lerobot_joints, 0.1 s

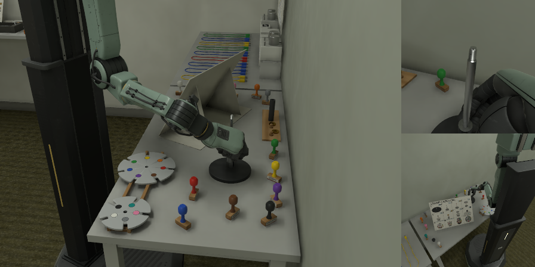R joints 14 -4 94 45 -74 -31, 486 85 75, -17 47 -86, 94 35 1, 13, tips 19 40 148, 31 72 149, 8 72 150, -13 52 67. Torso joints 798. Base. Camera 956 -895 728, -45 76 -47, 86 51 0
{"j1.pos": 13.8, "j2.pos": -4.5, "j3.pos": 93.8, "j4.pos": 44.6, "j5.pos": -73.6, "j6.pos": -31.1, "grip.pos": 12, "thumb_x.pos": 18.7, "thumb_y.pos": 39.9, "thumb_z.pos": 148.1, "index_x.pos": 30.6, "index_y.pos": 72.3, "index_z.pos": 149.3, "middle_x.pos": 8.2, "middle_y.pos": 72.3, "middle_z.pos": 149.5, "ring_x.pos": -13.4, "ring_y.pos": 51.7, "ring_z.pos": 67.5, "t1.pos": 797.9, "forward.pos": 0.0, "left.pos": 0.0, "turn_left.pos": 0.0}

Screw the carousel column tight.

{"j1.pos": 11.6, "j2.pos": -9.6, "j3.pos": 98.8, "j4.pos": 40.5, "j5.pos": -64.5, "j6.pos": -20.2, "grip.pos": 0, "thumb_x.pos": 23.7, "thumb_y.pos": 62.7, "thumb_z.pos": 140.1, "index_x.pos": 28.6, "index_y.pos": 60.2, "index_z.pos": 145.3, "middle_x.pos": 7.3, "middle_y.pos": 61.1, "middle_z.pos": 144.7, "ring_x.pos": -13.3, "ring_y.pos": 50.8, "ring_z.pos": 68.0, "t1.pos": 797.9, "forward.pos": 0.0, "left.pos": 0.0, "turn_left.pos": 0.0}
